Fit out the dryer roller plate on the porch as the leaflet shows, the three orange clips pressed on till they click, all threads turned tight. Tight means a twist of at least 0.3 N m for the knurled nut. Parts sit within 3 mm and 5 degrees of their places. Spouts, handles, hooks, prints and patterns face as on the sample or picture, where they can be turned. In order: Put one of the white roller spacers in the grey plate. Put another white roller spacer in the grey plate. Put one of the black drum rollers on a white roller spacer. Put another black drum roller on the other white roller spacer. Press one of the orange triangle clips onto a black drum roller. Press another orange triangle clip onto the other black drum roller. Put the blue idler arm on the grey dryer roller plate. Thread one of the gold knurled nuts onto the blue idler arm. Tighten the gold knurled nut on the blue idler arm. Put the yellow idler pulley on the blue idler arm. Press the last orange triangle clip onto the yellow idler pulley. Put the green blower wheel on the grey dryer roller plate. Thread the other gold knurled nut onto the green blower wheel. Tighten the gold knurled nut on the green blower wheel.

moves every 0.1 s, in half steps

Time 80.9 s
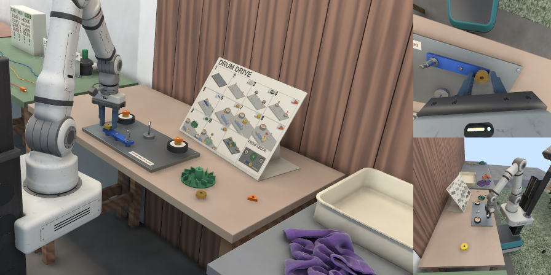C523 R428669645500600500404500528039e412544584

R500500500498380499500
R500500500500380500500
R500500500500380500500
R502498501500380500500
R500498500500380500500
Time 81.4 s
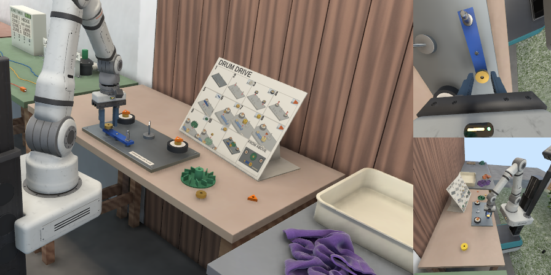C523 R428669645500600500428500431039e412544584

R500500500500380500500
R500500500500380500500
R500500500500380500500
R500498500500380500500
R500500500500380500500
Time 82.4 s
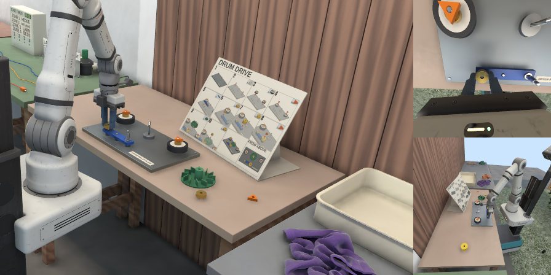C523 R428669645500600500577500436029e412544584

R500500500500608500500
R500500500500620500500
R500500500500620500500
R500500500500620500500
R500500500500620500500
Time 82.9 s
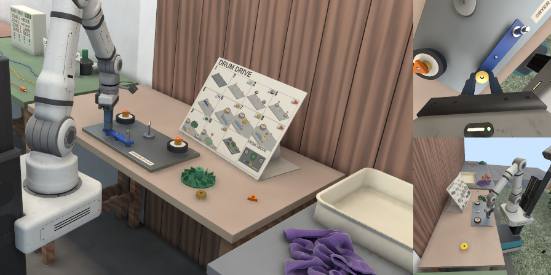C523 R428669645500600500485500401029e412544584

R500500500500620500500
R500500500500620500500
R500500500501620498500
R500500500501620498500
R500500500503620500500
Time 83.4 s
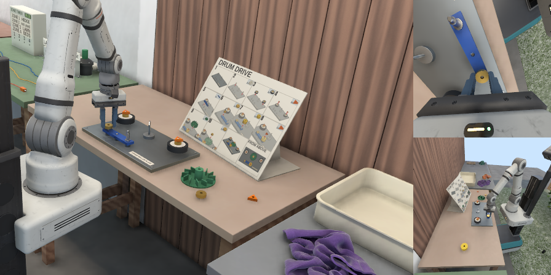C523 R428669645500600499407500463029e412544584

R500500500503620500500
R500500500501620498500
R500500500500620500500
R500500500500620500500
R500500500500620500500
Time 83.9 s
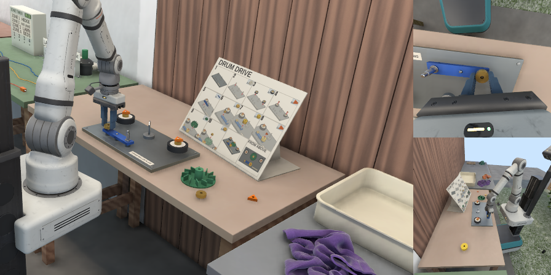C523 R428669645500600500421500562029e412544584

R500500500500620500500
R500500500501620498500
R500500500500620500500
R500500500500620500500
R500500500500620500500
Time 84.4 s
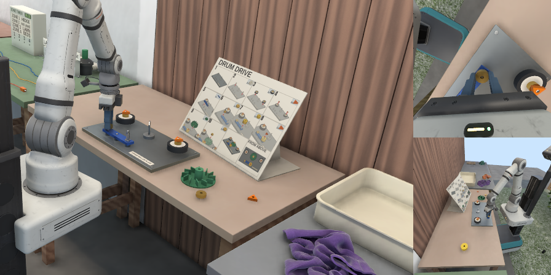C523 R428670645500600500513500599029e412544584

R500500500500620500500
R500500500500620500500
R500500500501620498500
R500500500501620498511
R500500500500620500500
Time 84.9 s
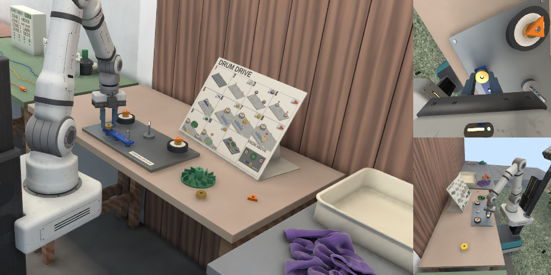C523 R428670645500600500592500538029e412544584

R500500500500612500500
R500500500501574498500
hold
hold
R500500500500500500500
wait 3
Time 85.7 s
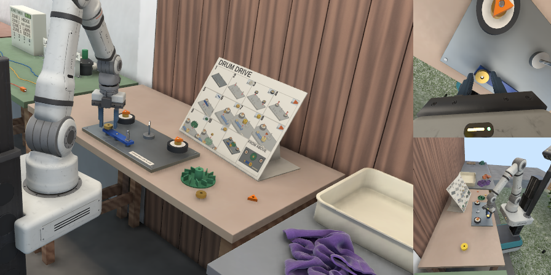C523 R428670645500600500600500496040e412544584

R500498500500454500500
R500498500500408500500
R500500500500382500500
R500500500500380500500
R500500500499380502500
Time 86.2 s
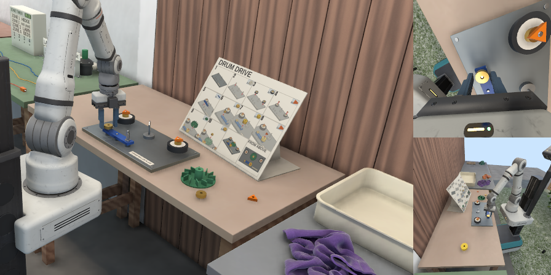C523 R428670645500600500578500563040e412544584

R500500500500380500500
R500500500500380500500
R500500500498380499500
R500498500498380499500
R500500500500380500500
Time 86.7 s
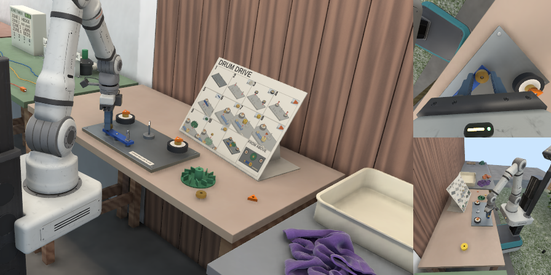C523 R428670646500600500485500599040e412544584

R500500500500380500500
R500500500500380500500
R500500500498380499500
R500498500498380499500
R500500500498380499500
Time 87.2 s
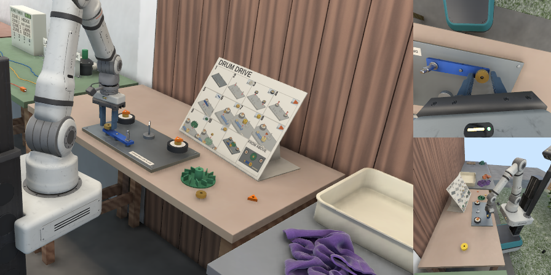C523 R428670645500600500407500537040e412544584

R500500500499380502500
R500500500499380502500
R500498500500380500500
R500500500500380500500
R498500499500380500500
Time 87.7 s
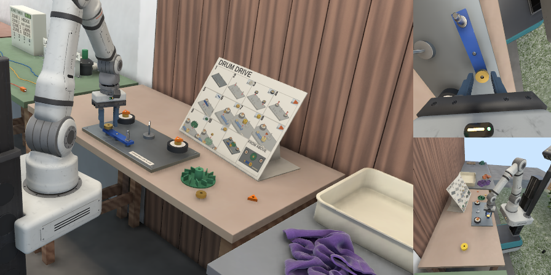C523 R428670645500600500421500438040e412544584

R500500500500380500500
R500500500500380500500
R500500500500380500500
R500500500500380500500
R500500500501380498500
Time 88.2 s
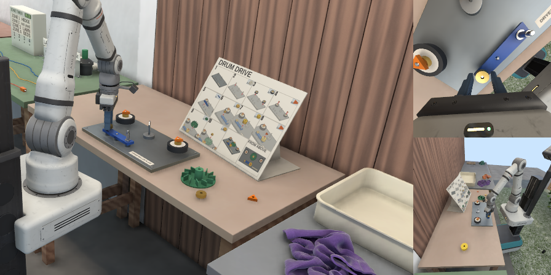C523 R428670646500600500513500401040e412544584

R501498498501380498460
R500500500500380500500
R500500500498396499500
R500500500500474500500
R500498500500558500500
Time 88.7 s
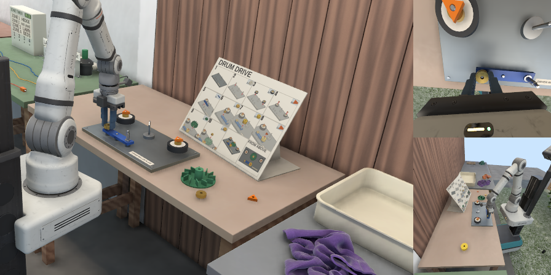C523 R428670645500600500581500442028e412544584

R500500500500608500500
R500500500500620500500
R500500500500622500500
R500500500502620501500
R500500500502620501500
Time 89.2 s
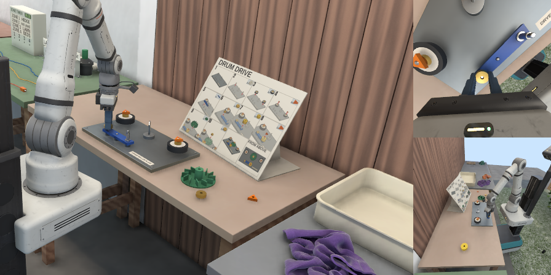C523 R428670645500600500496500400027e412544584

R500500500500620500500
R500500500501620498500
R500500500501620498500
R500500500501620498500
R500500500501620498500
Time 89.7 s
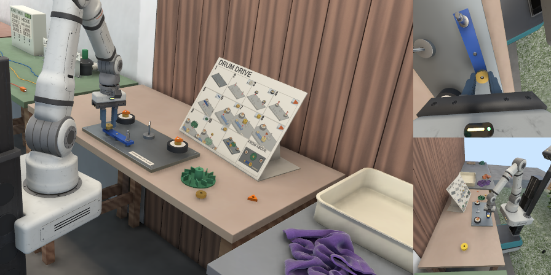C523 R428670645500600500412500453027e412544584

R500500500501620498500
R500500500501620498500
R500500500501620498500
R500500500501620498500
R500500500501620498500
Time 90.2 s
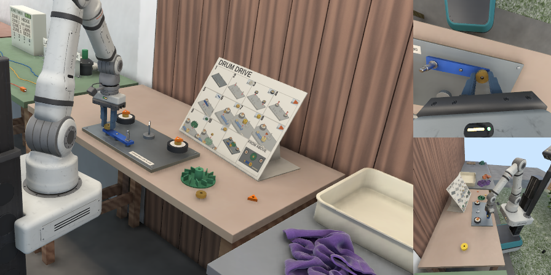C523 R428670645499600500415500553027e412544584

R500500500501620498500
R500500500501620498500
R500500500501620498500
R500500500501618498500
R500500500500618500500
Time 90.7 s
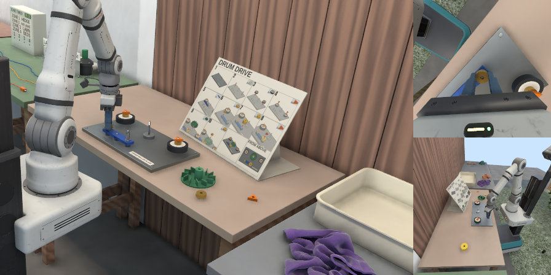C523 R428670645500600500502500600027e412544584

R500500500500620500500
R500500500500620500500
R500500500500620500500
R500500500500620500512
R500500500500620500500
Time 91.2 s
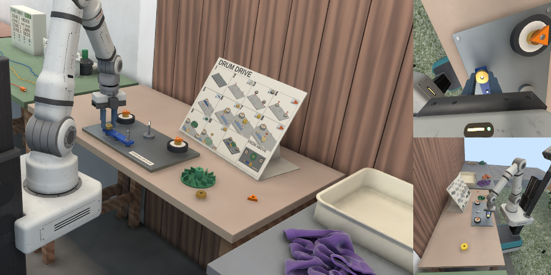C523 R428670645500600500587500549027e412544584

R500500500500612500500
R500498500500574500500
R500498500500532500500
hold
hold
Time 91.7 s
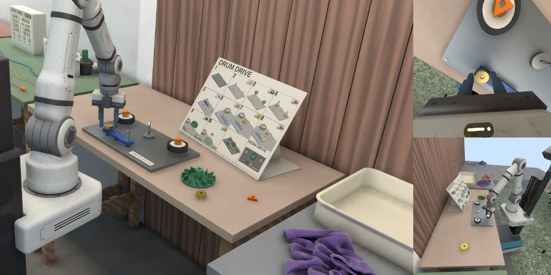C523 R428670645500600500600500497039e412544584

hold
hold
R500500500500454500500
R500500500500408500500
R500500500500382500500
R500500500498380499500
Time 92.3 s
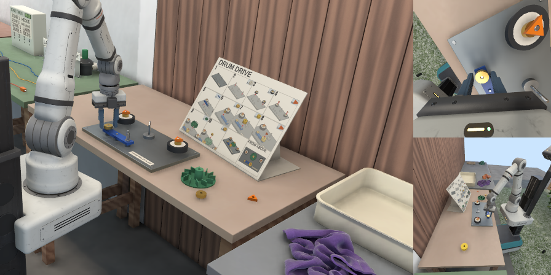C523 R428670645500600500589500546039e412544584

R500500500498380499500
R500500500500380500500
R500500500500380500500
R501500498500380500500
R500500500500380500500
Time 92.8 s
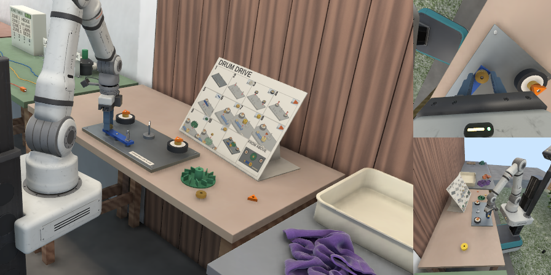C523 R428670645500600500495500600039e412544584

R500500500500380500500
R500498500498380499500
R500498500498380499500
R500500500500380500500
R500500500499380502500
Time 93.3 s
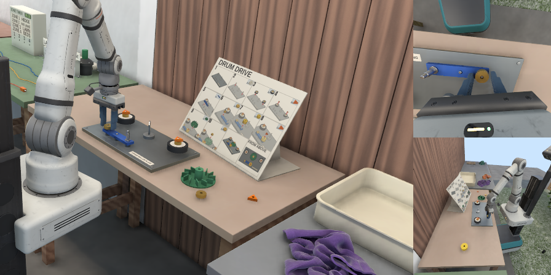C523 R428670645500600501411500546039e412544584

R500500500498380499500
R500500500498380499500
R498500499500380500500
R500500500500380500500
R500500500500380500500
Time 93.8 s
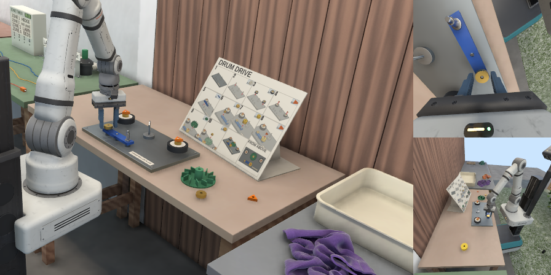C523 R428670646500600500416500446039e412544584

R500500500498380499500
R500500500498380499500
R500498500500380500500
R500498500500380500500
R501500498500380500500
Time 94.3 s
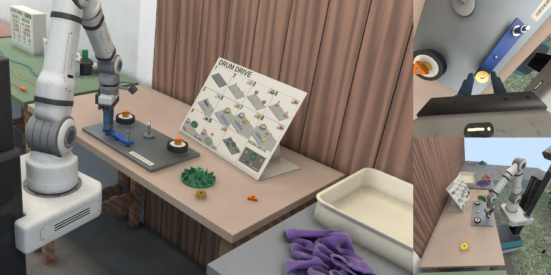C523 R428670646500600500493500400039e412544584

R500500500500380500500
R500500500500380500461
R500500500498380499500
R500500500498396499500
R500500500500474500500
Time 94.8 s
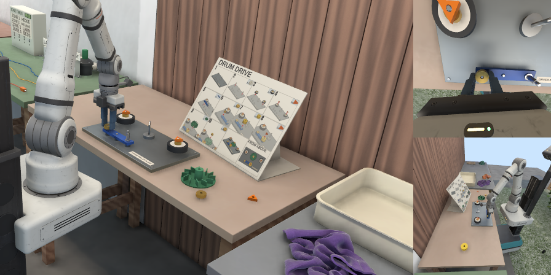C523 R428670645500600500584499446029e412544584

R500500500502558501500
R500500500502608501500
R500500500502620501500
R500500500502620501500
R500500500503620500500
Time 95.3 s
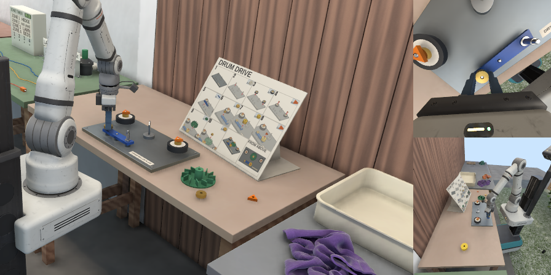C523 R428670645500600499507499400029e412544585

R500500500501620498500
R500500500501620498500
R500500500503620500500
R500500500503620500500
R500500500501620498500
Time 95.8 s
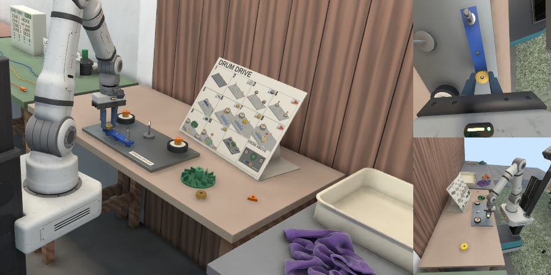C523 R428670645500600500418500443029e412544584

R500500500500620500500
R500500500501620498500
R500500500501620498500
R500500500500620500500
R500500500500620500500
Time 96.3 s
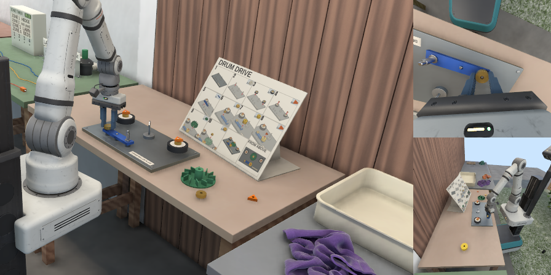C523 R428670645500600500410500543029e412544584

R500500500500620500500
R500500500500620500500
R500500500500620500500
R500500500500622500500
R500500500500622500500
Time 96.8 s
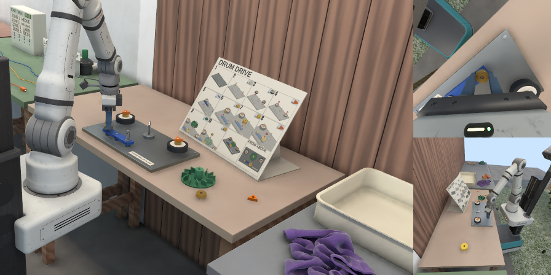C523 R428670645500600500481500598029e412544585

R500500500500620500500
R500500500500620500500
R500500500501620498500
R500500500501620498500
R500500500501620498511
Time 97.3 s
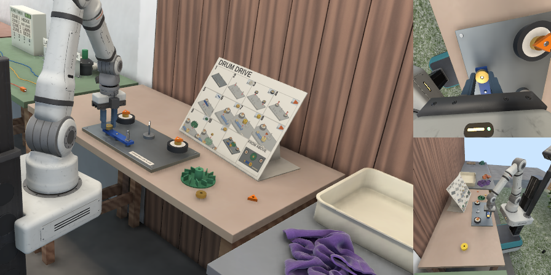C523 R428670645500600500582500558029e412544585

R500500500501620498500
R500500500501612498500
R500498500501574498500
hold
hold
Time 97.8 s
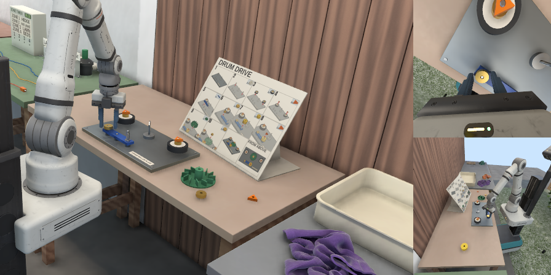C523 R428670645500600500600500497040e412544584

R500500500500500500500
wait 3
R500500500500454500500
R500500500500408500500
R500500500500384500500
R500500500500382500500
